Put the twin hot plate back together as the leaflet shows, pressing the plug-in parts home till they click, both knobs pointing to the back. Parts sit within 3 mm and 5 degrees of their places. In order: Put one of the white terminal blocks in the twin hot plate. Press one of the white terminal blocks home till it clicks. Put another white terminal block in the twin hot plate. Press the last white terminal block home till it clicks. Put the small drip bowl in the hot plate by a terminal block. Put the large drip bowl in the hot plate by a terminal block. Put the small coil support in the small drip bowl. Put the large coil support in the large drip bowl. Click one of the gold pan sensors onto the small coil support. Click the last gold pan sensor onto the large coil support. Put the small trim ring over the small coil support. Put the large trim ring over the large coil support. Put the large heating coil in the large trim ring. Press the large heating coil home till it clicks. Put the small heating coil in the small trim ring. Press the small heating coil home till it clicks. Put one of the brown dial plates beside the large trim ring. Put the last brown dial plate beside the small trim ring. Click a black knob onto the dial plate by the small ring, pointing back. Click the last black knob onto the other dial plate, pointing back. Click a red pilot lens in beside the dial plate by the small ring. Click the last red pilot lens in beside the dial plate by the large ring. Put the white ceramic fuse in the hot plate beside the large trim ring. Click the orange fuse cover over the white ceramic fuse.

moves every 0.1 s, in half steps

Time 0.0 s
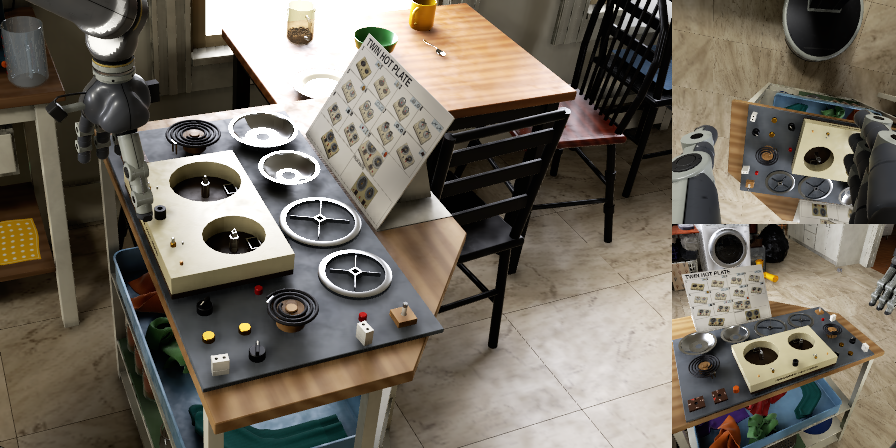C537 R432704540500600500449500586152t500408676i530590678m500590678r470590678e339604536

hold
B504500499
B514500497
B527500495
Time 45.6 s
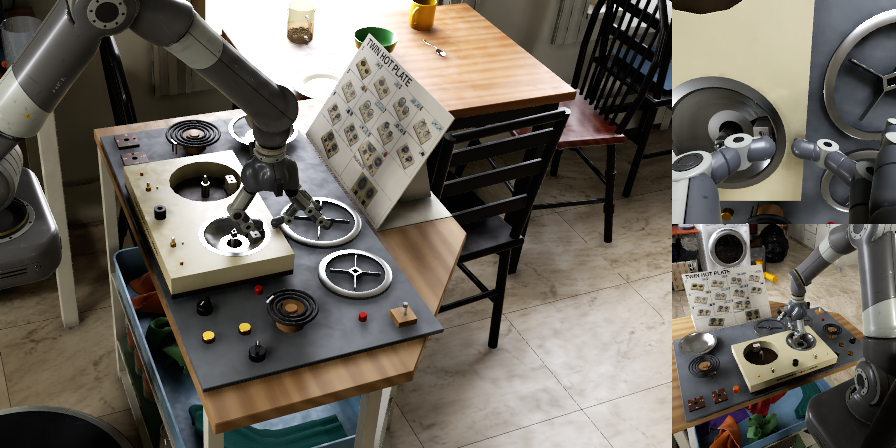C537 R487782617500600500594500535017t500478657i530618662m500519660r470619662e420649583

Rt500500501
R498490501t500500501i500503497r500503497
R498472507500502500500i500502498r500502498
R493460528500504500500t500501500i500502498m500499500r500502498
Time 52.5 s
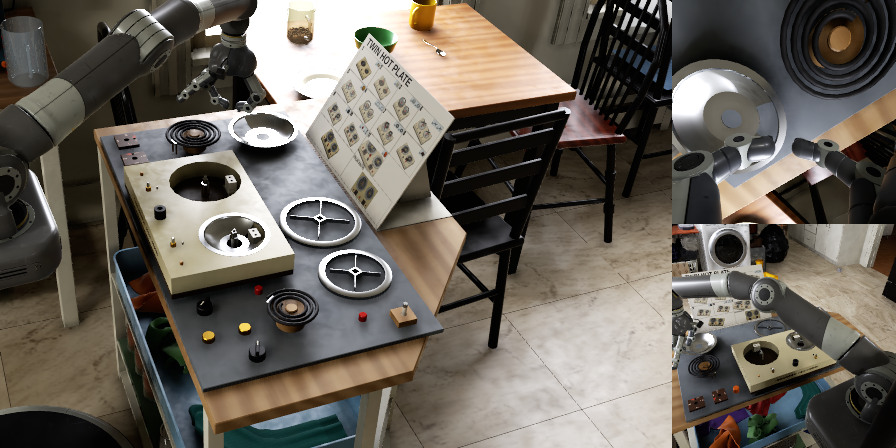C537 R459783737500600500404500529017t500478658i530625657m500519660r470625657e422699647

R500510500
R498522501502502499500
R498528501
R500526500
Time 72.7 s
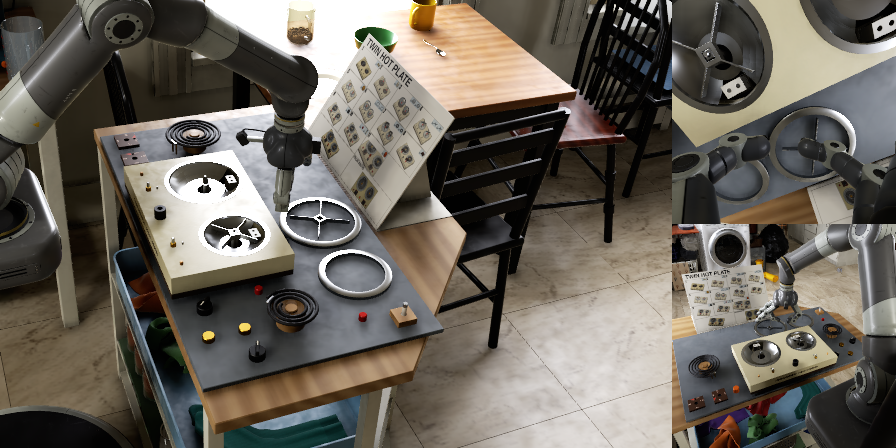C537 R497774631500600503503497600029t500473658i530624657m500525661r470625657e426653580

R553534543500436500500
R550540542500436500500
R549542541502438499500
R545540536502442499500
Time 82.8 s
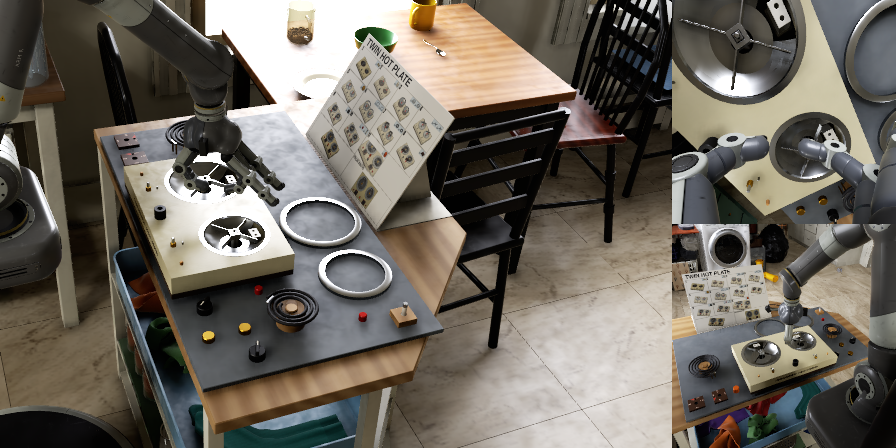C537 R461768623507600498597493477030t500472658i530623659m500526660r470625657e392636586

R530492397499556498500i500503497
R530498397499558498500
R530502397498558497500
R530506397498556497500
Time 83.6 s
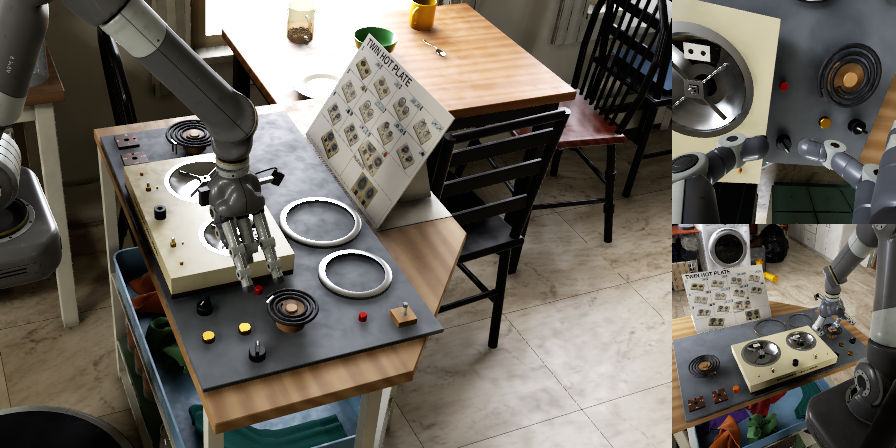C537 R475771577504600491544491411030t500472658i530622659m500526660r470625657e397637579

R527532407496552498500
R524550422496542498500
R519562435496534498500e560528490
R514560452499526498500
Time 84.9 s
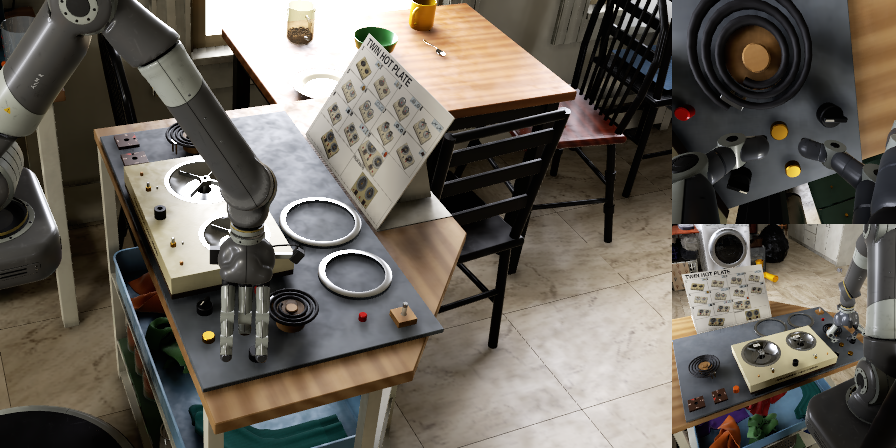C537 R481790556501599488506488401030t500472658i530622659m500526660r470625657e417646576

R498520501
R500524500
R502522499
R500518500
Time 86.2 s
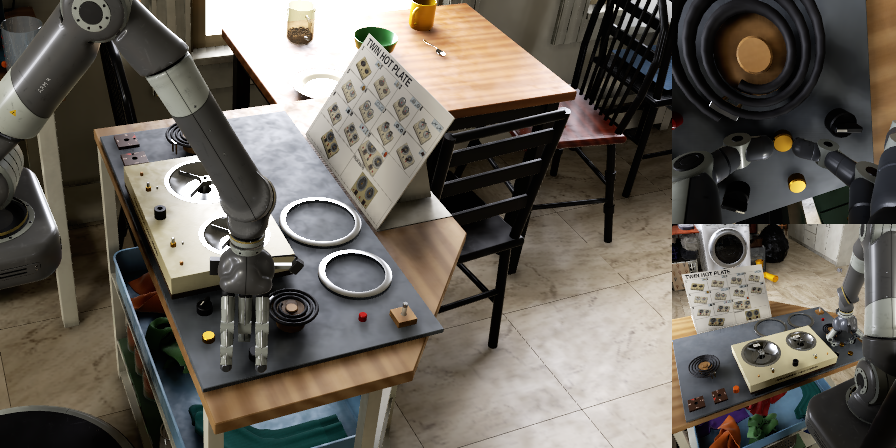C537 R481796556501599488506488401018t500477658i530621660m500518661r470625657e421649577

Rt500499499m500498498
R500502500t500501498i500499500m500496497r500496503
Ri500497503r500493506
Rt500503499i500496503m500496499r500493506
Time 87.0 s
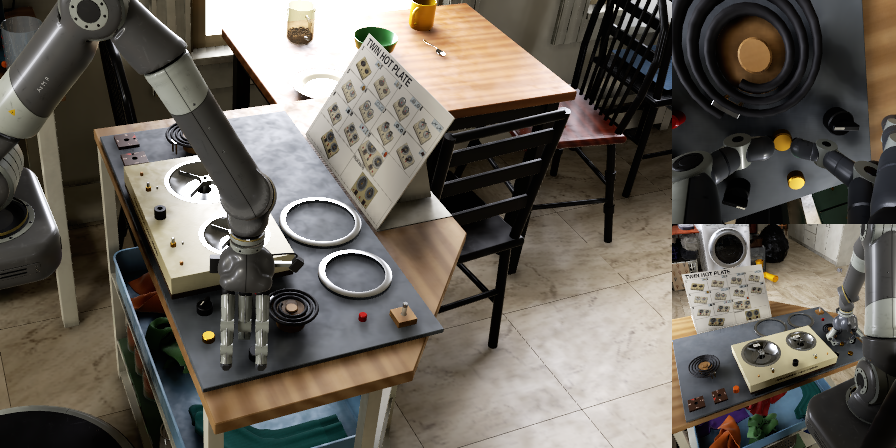C537 R481795556500599488506488401016t500478658i530614666m500517660r470612667e420649577

R500466500i500496503r500494504
R500470500
R500482500
R500492500r500498501
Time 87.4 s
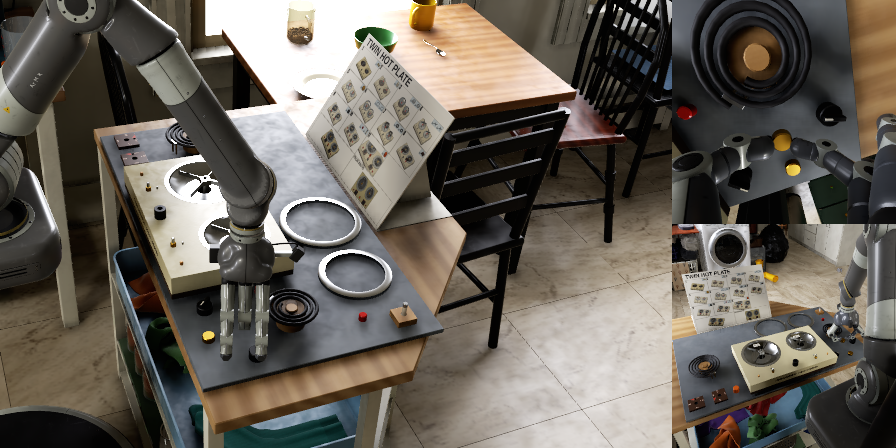C537 R481789556501599488506488401016t500478658i530610668m500517660r470607670e416646577

hold
hold
hold
R497484512t500505498i500502499m500491496r500501499
R495464526t500507496i500501499m500487493
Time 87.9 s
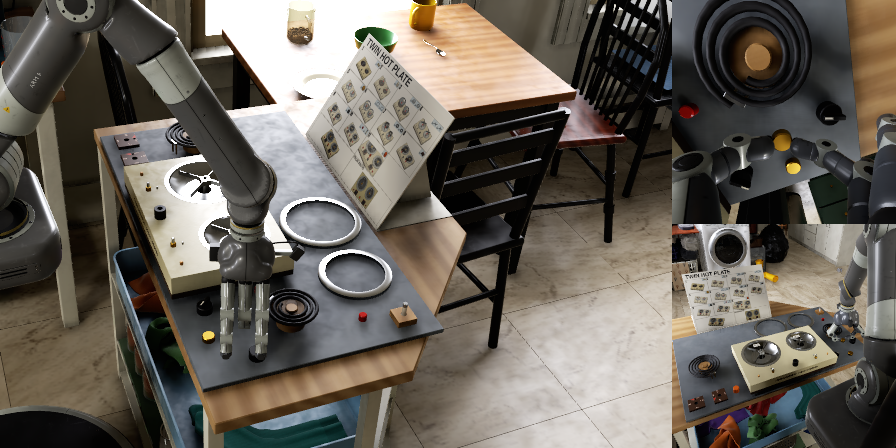C537 R480788557500599488506488401016t500478658i530611668m500517661r470606671e415645577

R492448552t500508497r500499500
R487444572500502500500t500509496m500485492r500498501
R484448588i500497502r500497502
R481458597t500510495i500495503m500484491r500497502
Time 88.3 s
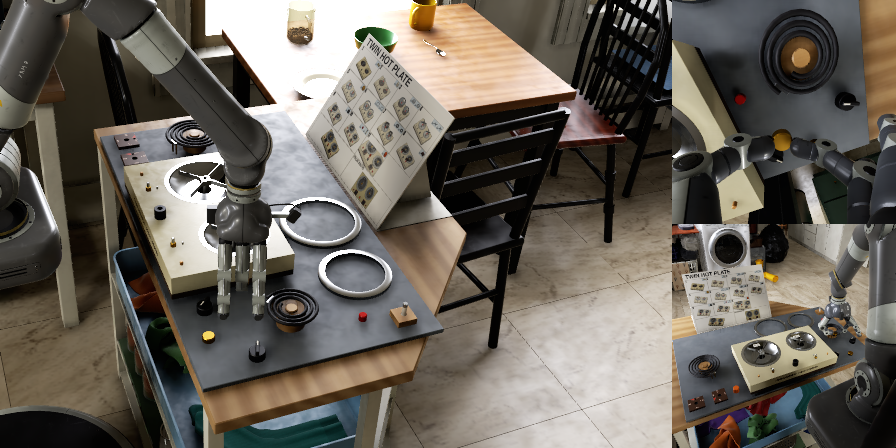C537 R478776572501599488505488401016t500478658i530611668m500517661r470604671e404640581

R480470603m500483490r500497502
R481480605t500511495i500496502m500482490r500497502
R483488603i500495503m500481489r500497502
R484496598i500495503r500496502
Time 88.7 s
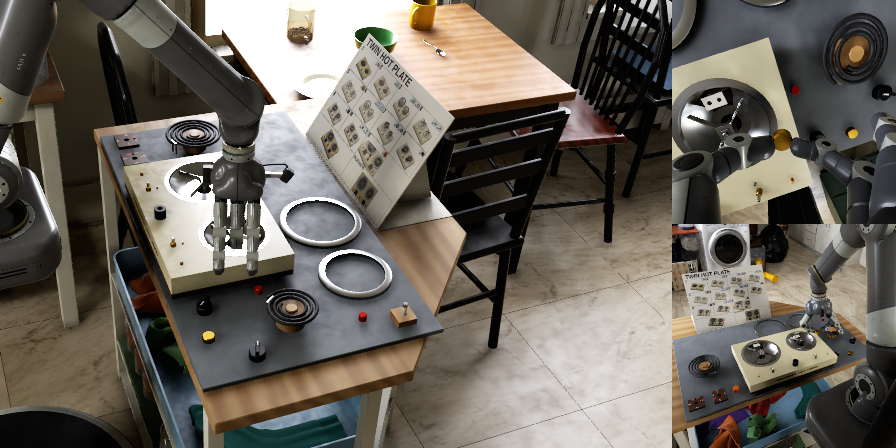C537 R473771594501599488505488401016t500478658i530605672m500517661r470601674e399639587

R486508581t500512494i500494503m500480488
R489516561r500497501
R492522539501500502500i500496502r500497501
R496522521i500496502m500479487
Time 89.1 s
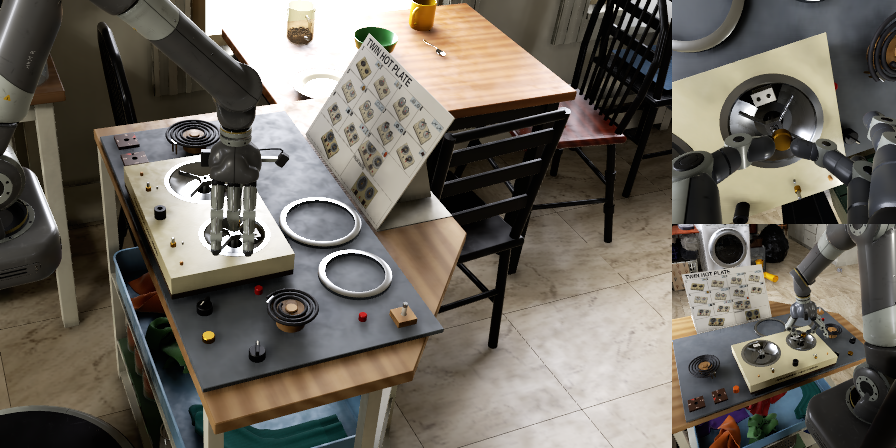C537 R471774609500599487505487401016t500478658i530599675m500517661r470596675e401640592

R499512508
hold
R499500498
hold
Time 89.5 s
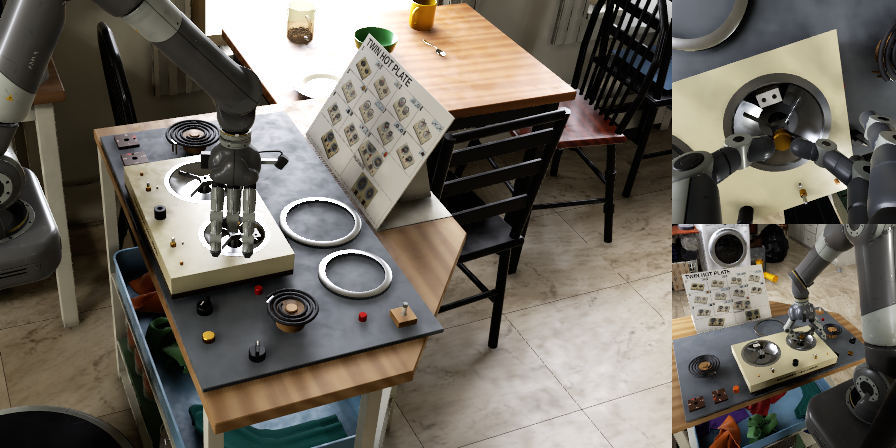C537 R471776610500599488505488401016t500478658i530596676m500517661r470595676e402641593

hold
hold
R500502500498500501500
R500506500
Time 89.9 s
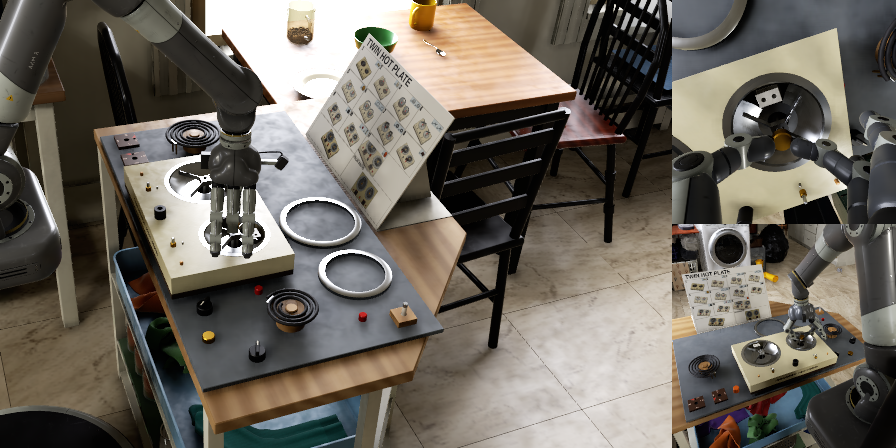C537 R471776610500599487505487401016t500478658i530596676m500517661r470595676e402641593

R502510499
R502510499
R500510500
R500512500
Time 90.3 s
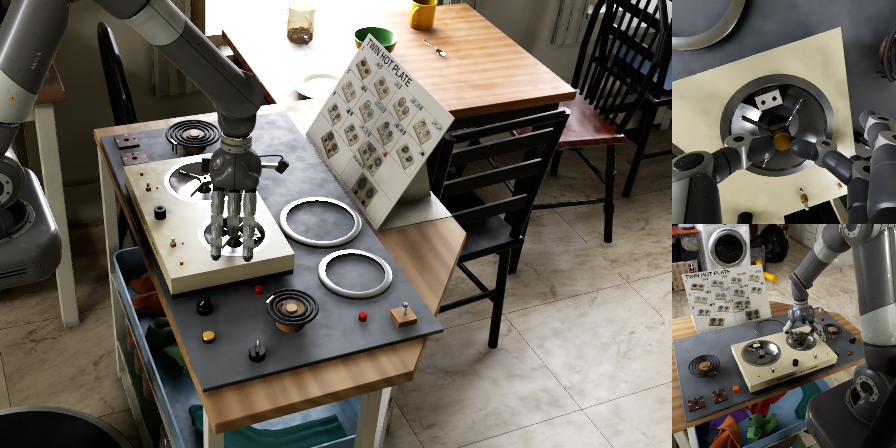C537 R471778610500599487505487401016t500478658i530596676m500517661r470595676e403642594

R499512498
R499514498
R499518498
R499522498
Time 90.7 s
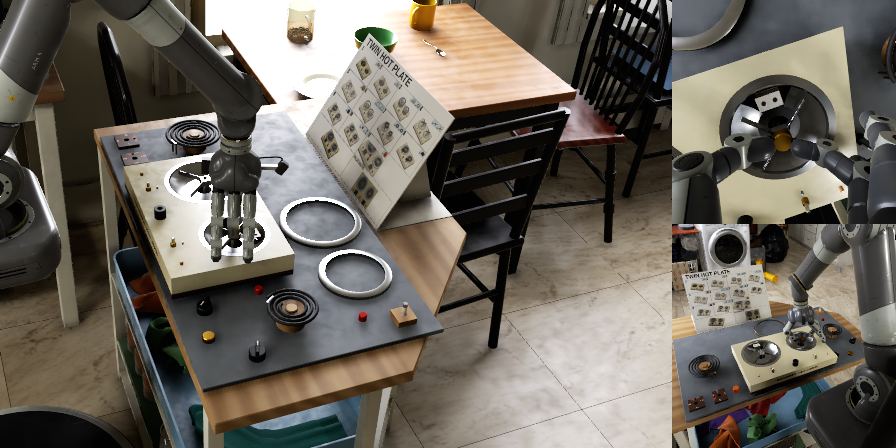C537 R471779610500599488505488401016t500479657i530596676m500518660r470595676e404642594

R499520498
hold
R499512498
R499506498
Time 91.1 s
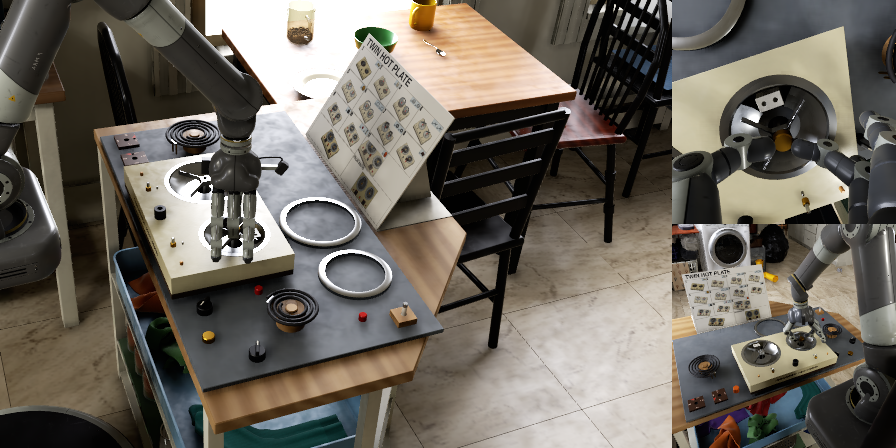C537 R471779610500599488505488401016t500479657i530596676m500518660r470595676e404642594

R499500498
R499494498
R499494498
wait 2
Rt500507496m500489494
Rt500500499m500500499
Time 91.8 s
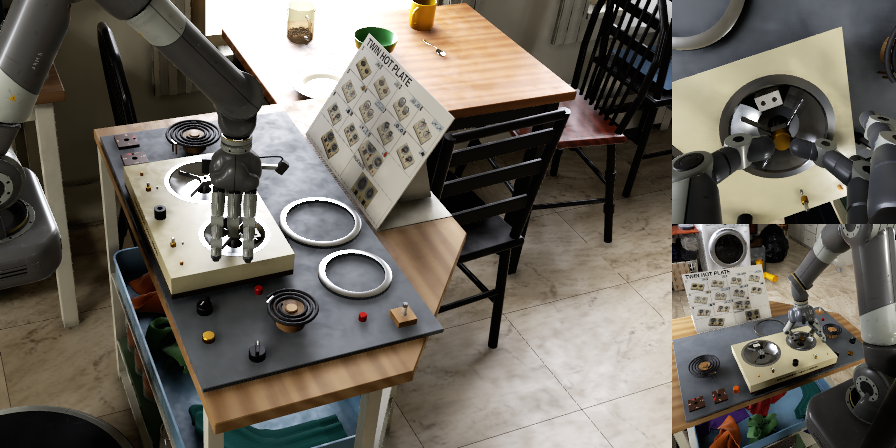C537 R471779610500599487505487401016t500478658i530596676m500517661r470595676e404642594

Rt500498500m500502500
Rt500497500m500503500
Rt500496500m500505500
Rt500496500i500508496m500507500r500508496
Rt500498499i500517490m500505499r500516491
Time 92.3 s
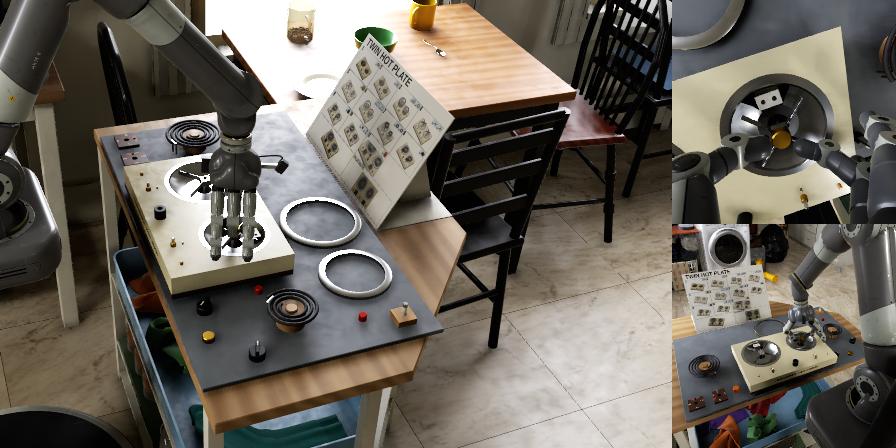C537 R471778610500599487505487401024t500474658i530597676m500521661r470597675e403642594

Ri500517490r500517490
Rt500501500i500516489m500500499r500516490
Ri500513490r500512492
R499490496t500498501i500510492m500502500r500510492
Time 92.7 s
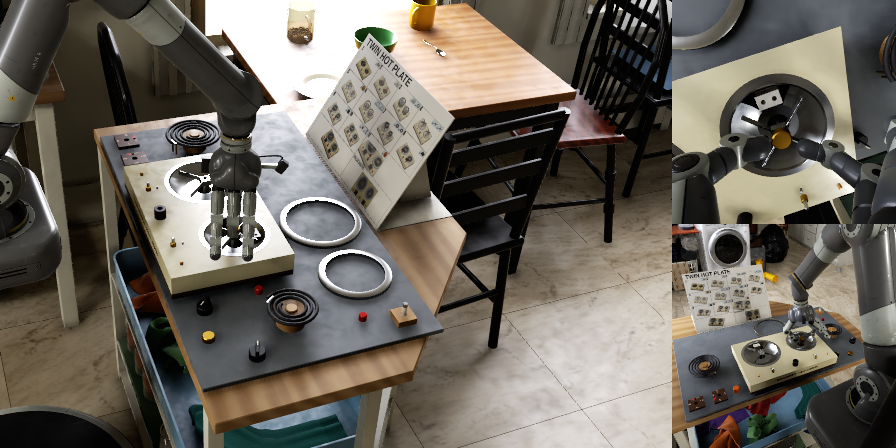C537 R471778610500599487505487401027t500474658i530618663m500524660r470618663e403642594

R498472491t500498500r500506495
R497460470500506500500i500503497
R494460439500510500500r500502498
R489472413501514502500i500501499
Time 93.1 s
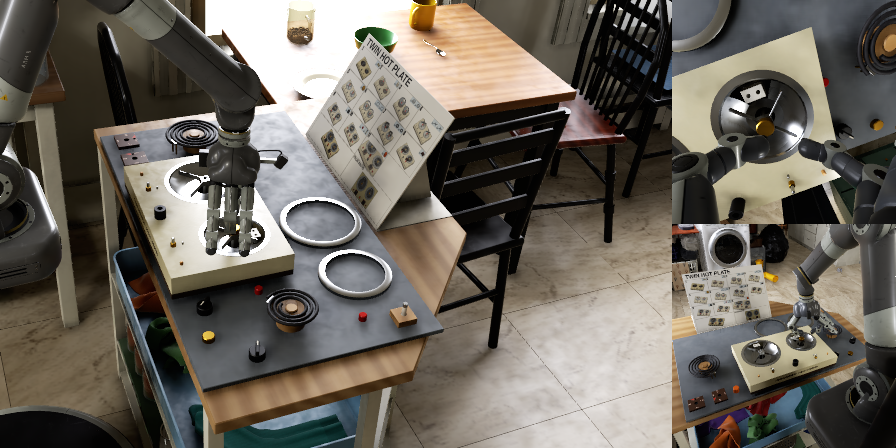C537 R470771602499599487501487401030t500472658i530623658m500526660r470624658e398639589

R490490397500518500500
R490508394500518500500
R490516394500516500500
R489522396498518501500
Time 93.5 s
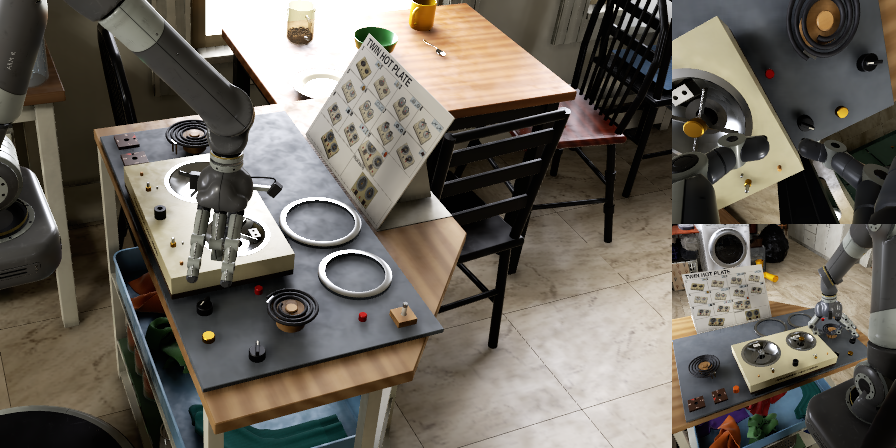C537 R468771579498599489488488401030t500472658i530624657m500526660r470624657e395637582

R488530398497518500500
R491542409499516498500e529508478
R491554419499514498500
R494556432499510498500
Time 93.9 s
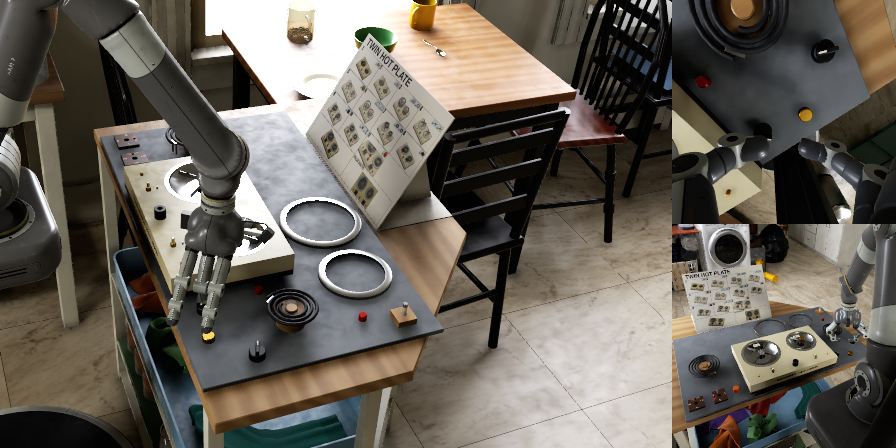C537 R465780559497599489476488404030t500472658i530624657m500526660r470624657e402639578

R494550446499508498500
R495538461499506498500
R495528474499504498500
R498516487
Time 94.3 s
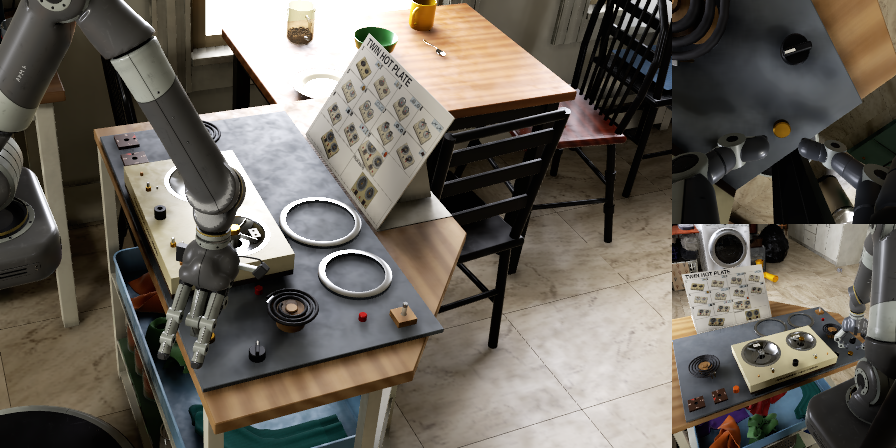C537 R464789550497599489471488405030t500472658i530624657m500526660r470624657e410642576

R499506496500502500500
hold
hold
hold
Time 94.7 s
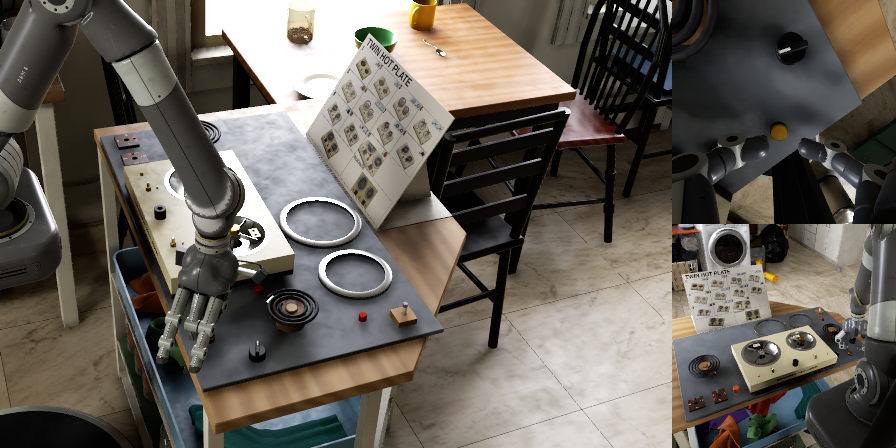C537 R464790549496599489470488405030t500472658i530624657m500526660r470624657e410643576

R501510502
R501520502
R500524500
R498522501
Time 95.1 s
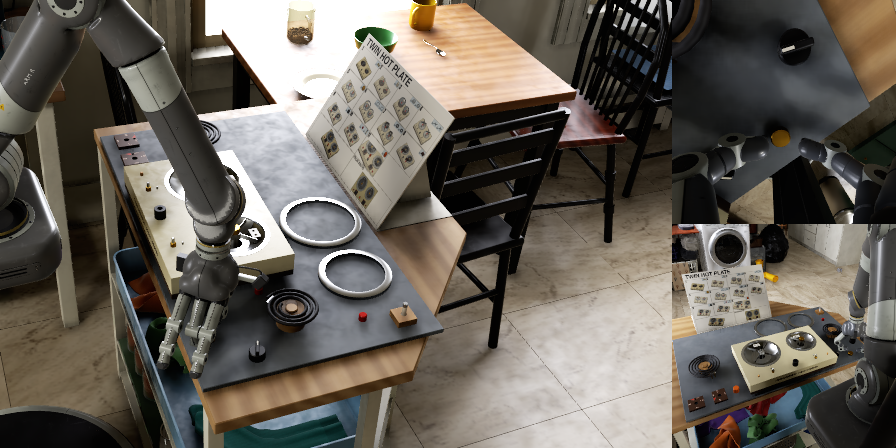C537 R464794549496599489471488405030t500472658i530624657m500526660r470624657e413644576

R498516501
R500512500
hold
hold
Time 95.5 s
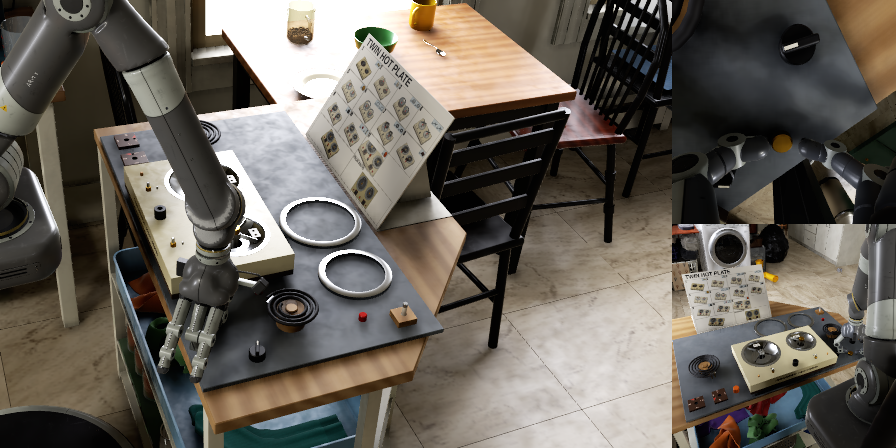C537 R464796549496599489470488405030t500472658i530624657m500526660r470624657e416646576

Rt500504500m500496500
Rt500505500m500495500
Rm500495500
Rt500503500m500495500
Rt500503500m500495500
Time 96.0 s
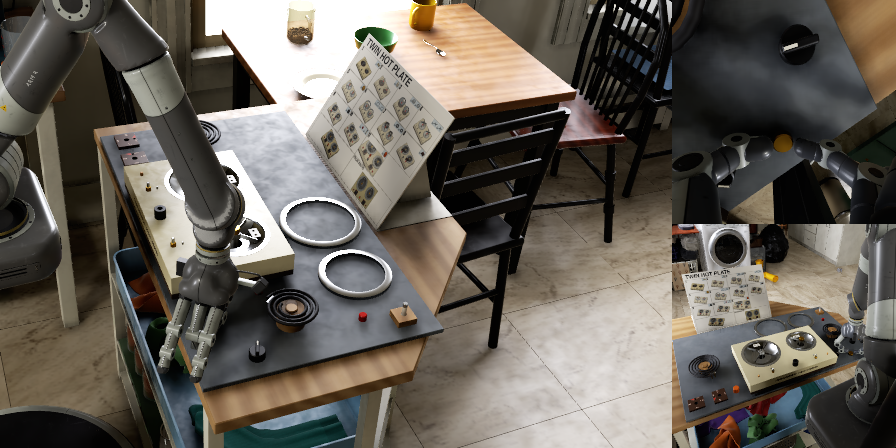C537 R464796549496599489470488405020t500477658i530624657m500520660r470624657e415645576

Rt500503500m500495500
Rt500499500m500499500
Rt500500499i500498502m500497498r500498502
Rt500501498i500494505m500496497r500494505
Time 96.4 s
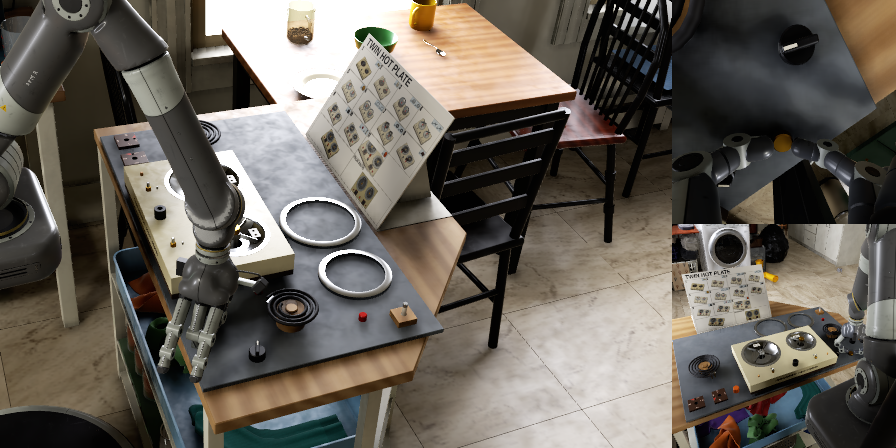C537 R464796549496599489470488405018t500477658i530623658m500518660r470624658e415645576

Rt500503499i500493506m500495498r500493506
Ri500492506m500496499r500492506
R500494500i500492506r500492506
R500488500i500492506r500492506
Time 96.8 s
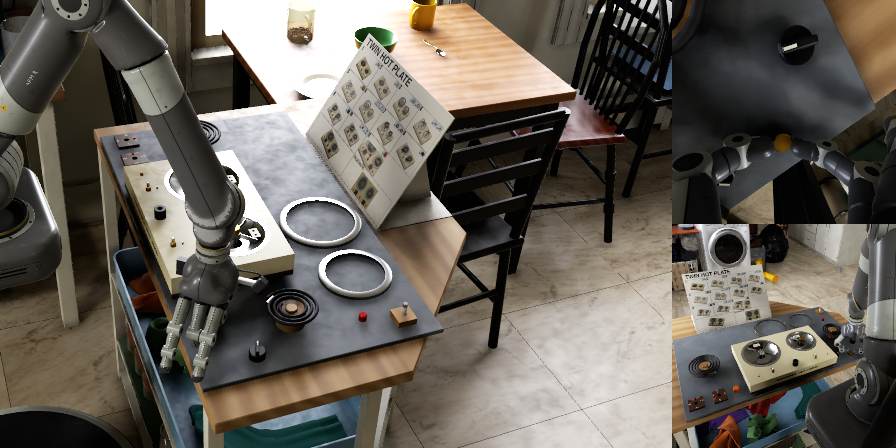C537 R465796549497599489470488405017t500478658i530614665m500517660r470614665e415645576

R500476500i500492505r500492505
R498466501i500493504r500493504
R498470501
R500482500498500501500
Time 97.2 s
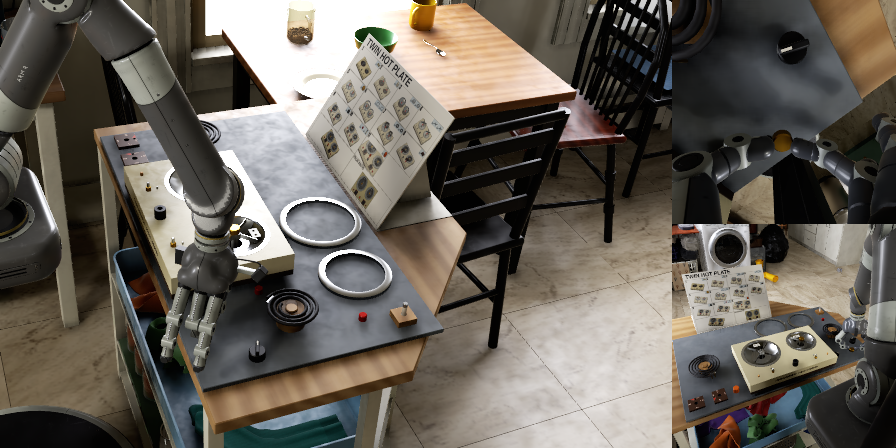C537 R464789549497599489470488405017t500478658i530606670m500517660r470606670e410642576

R502492499
hold
hold
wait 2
R497486512t500505498i500501500m500492496r500501500
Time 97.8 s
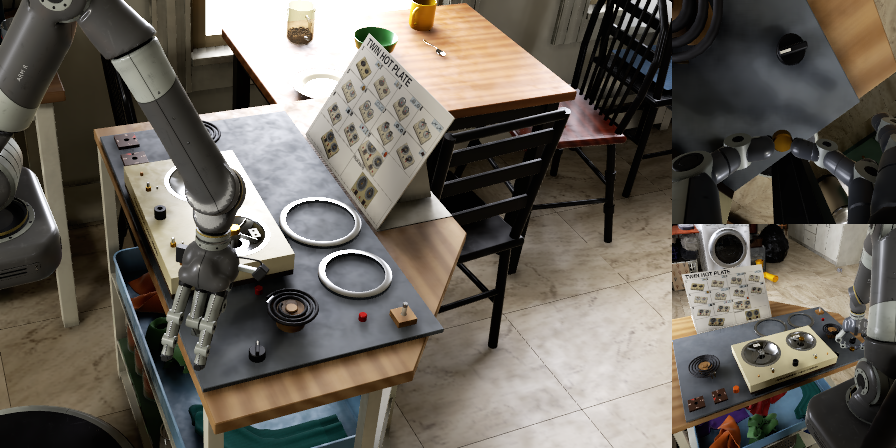C537 R464789549496599488471487405017t500478658i530606670m500517660r470606670e409642576

R496468528500498500500t500509496i500499501m500485492r500499501
R495452549t500509495i500497502r500497502
R492444566500496500500t500510495i500495503m500483491r500495503
R492444579t500511494i500495503m500482490r500495503
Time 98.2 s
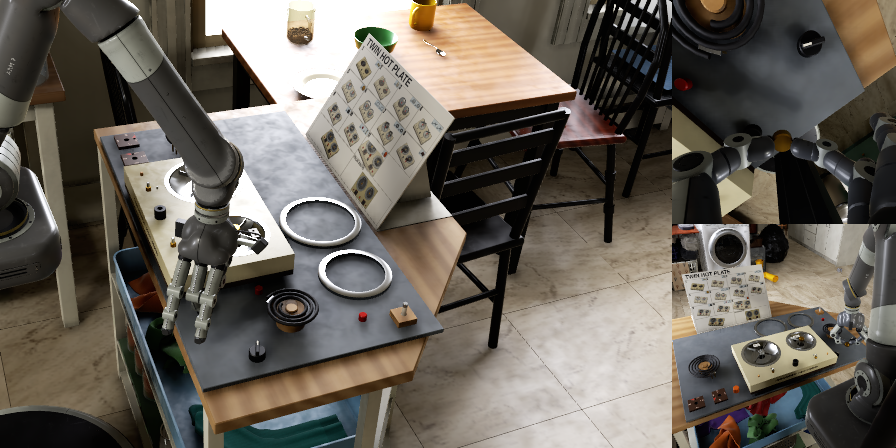C537 R463779559497599488472487405016t500478658i530604672m500517660r470604672e399638579

R490448586501496502500i500495502r500495502
R489458594501494502500t500512494i500496502m500481490r500496502
R488470600i500496502m500480489r500496502
R489480604500496503500
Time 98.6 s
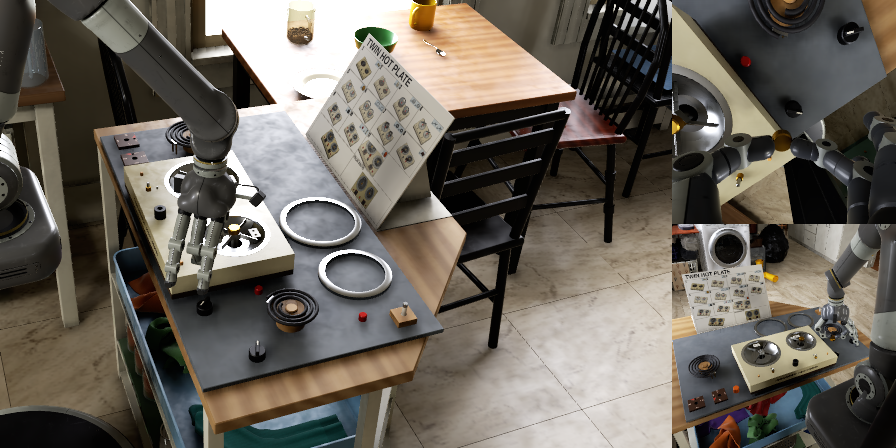C537 R461770580497599488475488404016t500478658i530598675m500517661r470598675e389635581

R489484604501494502500t500513493i500497501r500497501
R489486604501494502500
R487488602501496502500
R487490605501496502500
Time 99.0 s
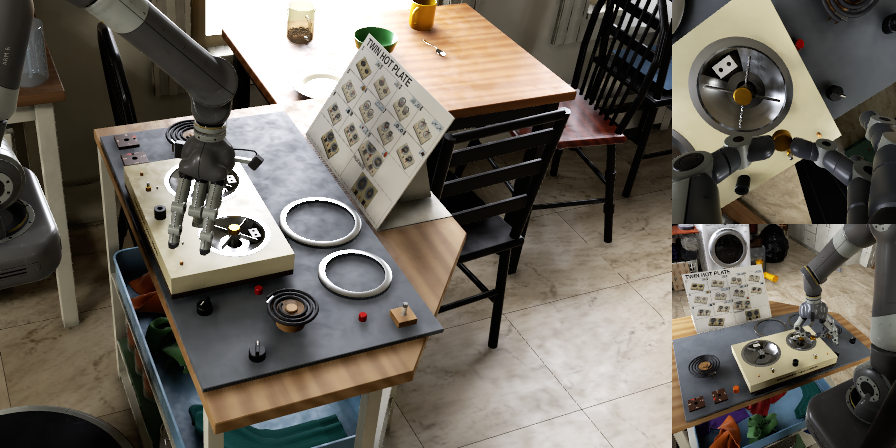C537 R458767603497599487479487403016t500478658i530595676m500517661r470595676e388635586

R486492604501494502500
R487498602502494499500
R489504604502494499500
R489510604501496502500
